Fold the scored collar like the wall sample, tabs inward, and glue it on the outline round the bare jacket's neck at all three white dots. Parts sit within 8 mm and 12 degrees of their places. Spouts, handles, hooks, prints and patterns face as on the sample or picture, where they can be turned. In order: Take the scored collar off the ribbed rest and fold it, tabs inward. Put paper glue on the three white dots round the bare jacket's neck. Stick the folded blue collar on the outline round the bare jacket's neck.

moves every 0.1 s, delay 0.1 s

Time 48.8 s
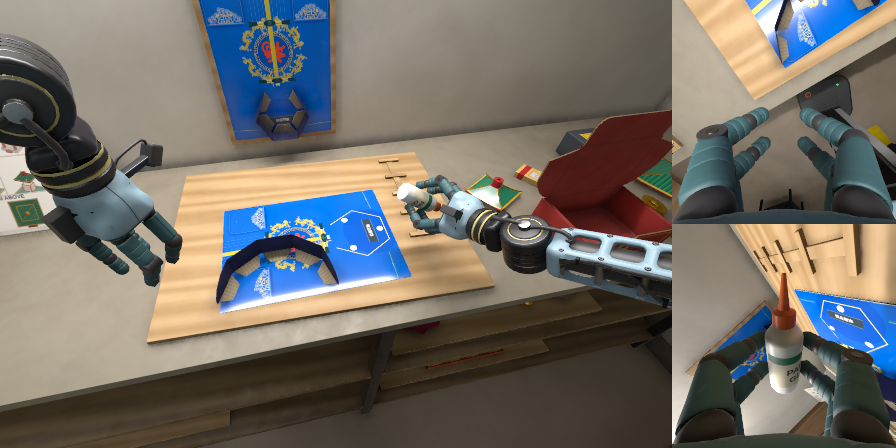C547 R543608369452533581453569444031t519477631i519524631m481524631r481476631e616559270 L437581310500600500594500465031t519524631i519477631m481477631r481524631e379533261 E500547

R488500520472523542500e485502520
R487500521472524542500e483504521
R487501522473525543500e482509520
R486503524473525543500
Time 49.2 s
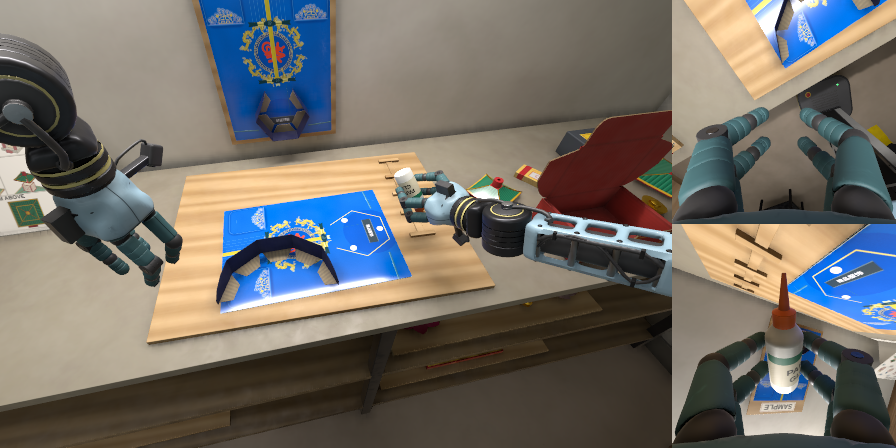C547 R539609377457538582414512450031t519477631i519524631m481524631r481476631e610561278 L437581310500600500594500465031t519524631i519477631m481477631r481524631e379533261 E500547

R484505526475525542500
R482512530478522537500
R482519532483519530500
R486525525489512519500
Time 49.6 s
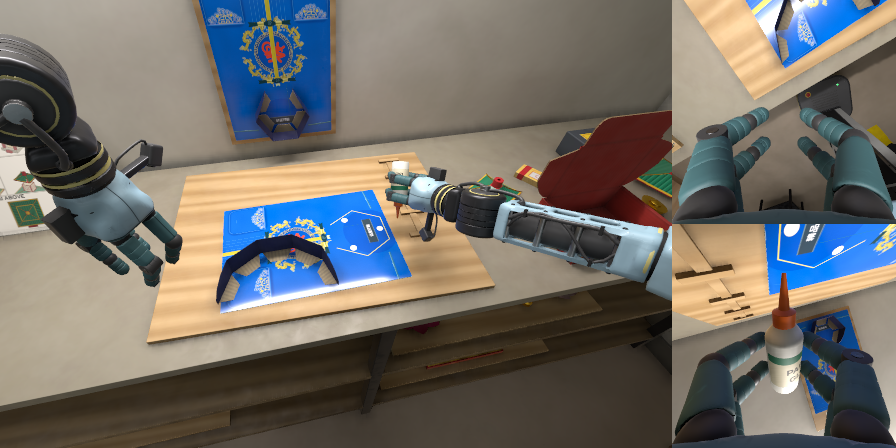C547 R535611386461541582409467473031t519477631i519524631m481524631r481476631e605564283 L437581310500600500594500465031t519524631i519477631m481477631r481524631e379533261 E500547

R491526515
R496520506
hold
hold
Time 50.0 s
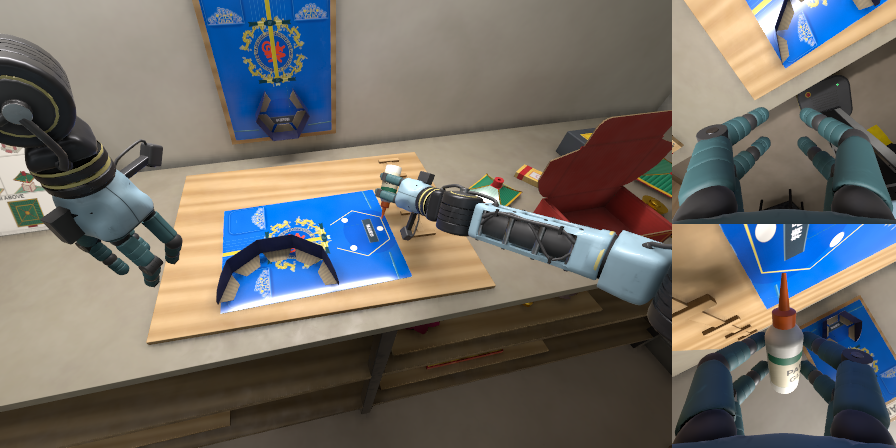C547 R532619391462542582413455483031t519477631i519524631m481524631r481476631e597571288 L437581310500600500594500465031t519524631i519477631m481477631r481524631e379533261 E500547

hold
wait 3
R501498499
hold
hold
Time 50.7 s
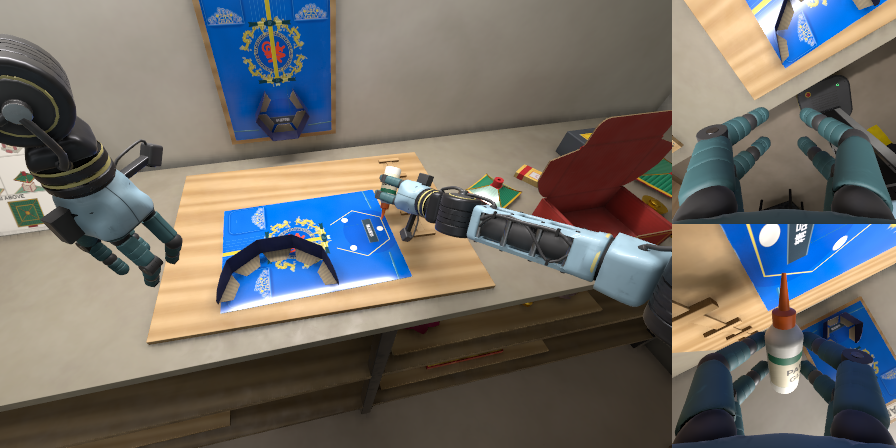C547 R532620391462542582412455483031t519477631i519524631m481524631r481476631e596571288 L437581310500600500594500465031t519524631i519477631m481477631r481524631e379533261 E500547

hold
R500506497
R499512496
R499517496
R500516497
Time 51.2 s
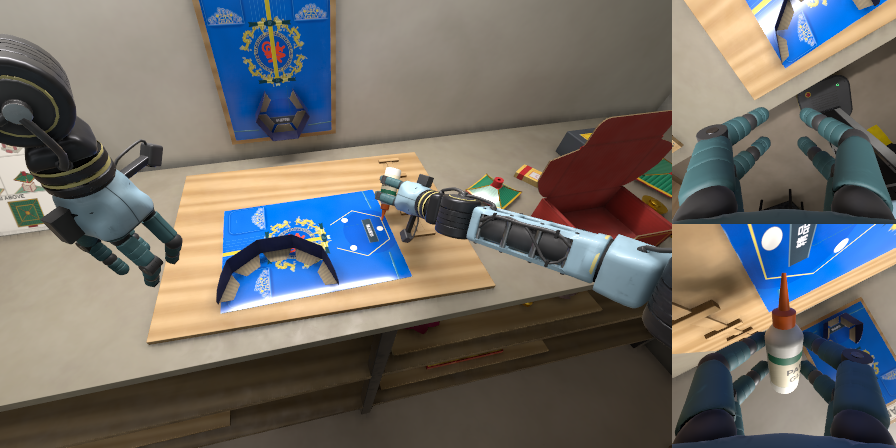C547 R532621391462542582412455483031t519477631i519524631m481524631r481476631e596573287 L437581310500600500594500465031t519524631i519477631m481477631r481524631e379533261 E500547

R500512498
hold
hold
R501499499
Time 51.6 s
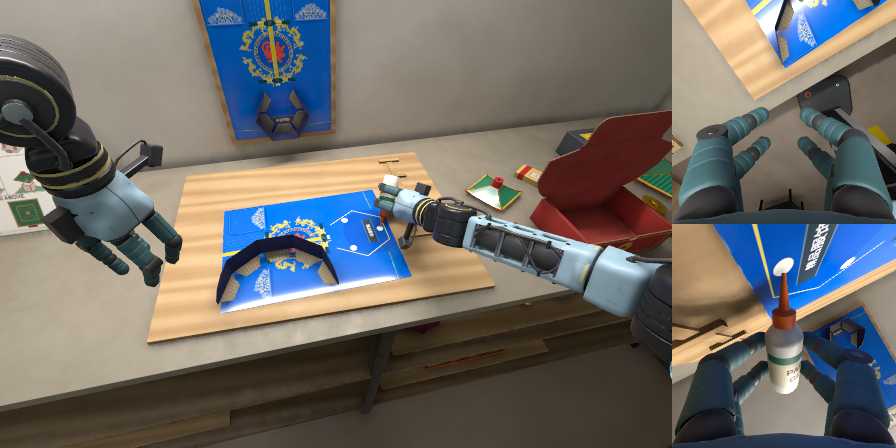C547 R532626390462542582412455483031t519477631i519524631m481524631r481476631e595576287 L437581310500600500594500465031t519524631i519477631m481477631r481524631e379533261 E500547

R501494499
R499489500
R488487503
R475489507
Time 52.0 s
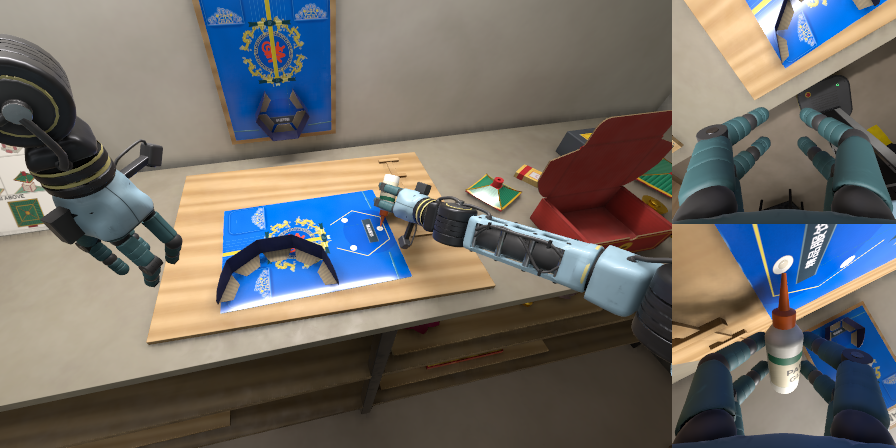C547 R532624390462542582412455483031t519477631i519524631m481524631r481476631e595575287 L437581310500600500594500465031t519524631i519477631m481477631r481524631e379533261 E500547

R461493511
R453496514
R452500513
R457503511
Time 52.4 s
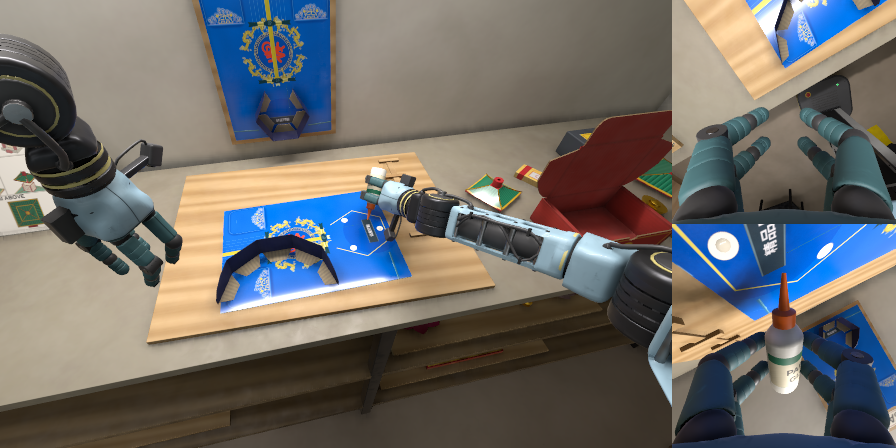C547 R522622394462542582412455483031t519477631i519524631m481524631r481476631e588575292 L437581310500600500594500465031t519524631i519477631m481477631r481524631e379533261 E500547

R470507507
R484510503e479506505
R495509500e489505502
R500506499e495502501
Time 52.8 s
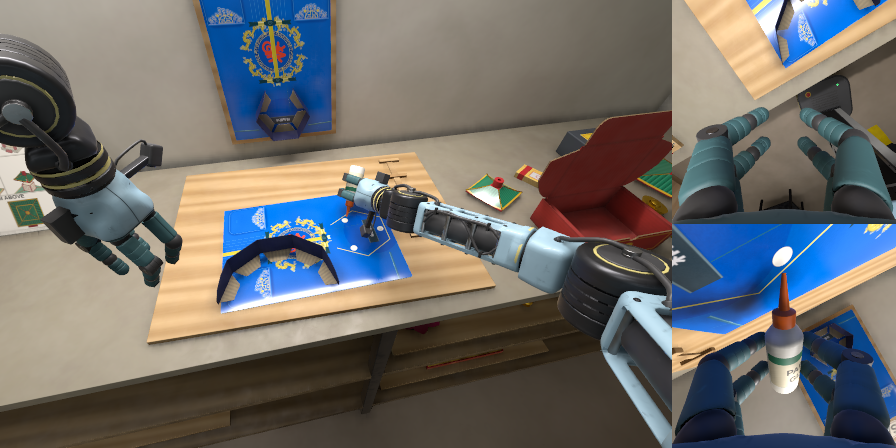C547 R511624397462542582412455483031t519477631i519524631m481524631r481476631e578577295 L438581310500600500594500465031t519524631i519477631m481477631r481524631e380533261 E500547

hold
R501499499
R501494499
R501489496
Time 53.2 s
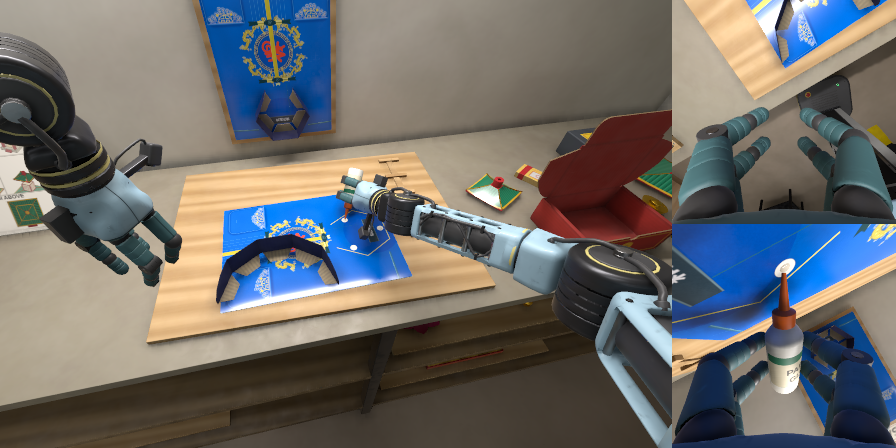C547 R510625397462542582412455483031t519477631i519524631m481524631r481476631e577577295 L437581310500600500594500465031t519524631i519477631m481477631r481524631e379533261 E500547

R503488486i500489497m500486495
R506489473
R510493460
R512497451
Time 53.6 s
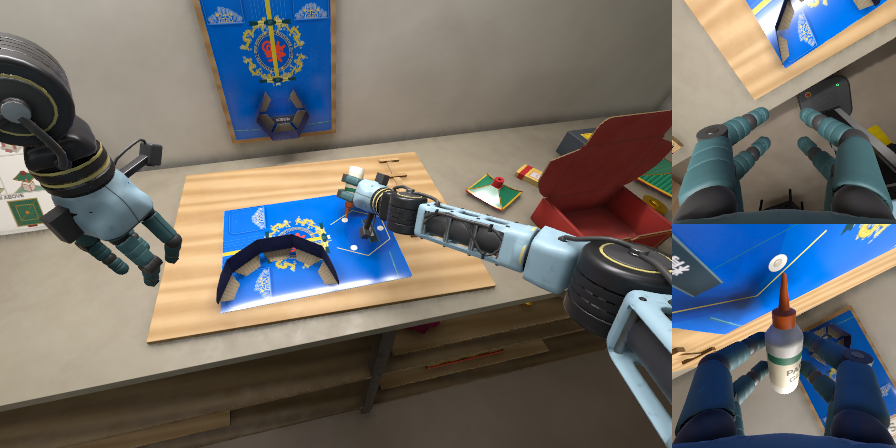C547 R511622394462542582412455483031t519477631i519524631m481524631r481476631e581576294 L438581310500600500594500465031t519524631i519477631m481477631r481524631e380533261 E500547

R512500450
R510503455
R507507469
R504511483
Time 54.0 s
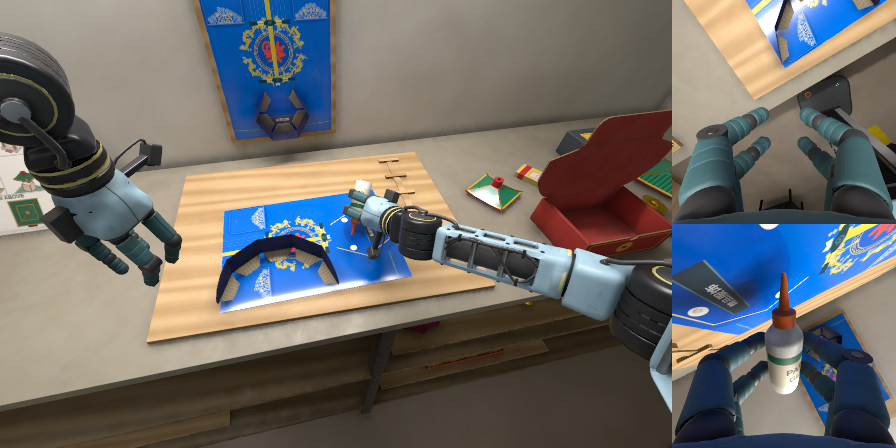C547 R514622379462542582412455483031t519477631i519524631m481524631r481476631e592578288 L437581310500600500594500465031t519524631i519477631m481477631r481524631e379533261 E500547

R502510493
R500506497
hold
R500499499
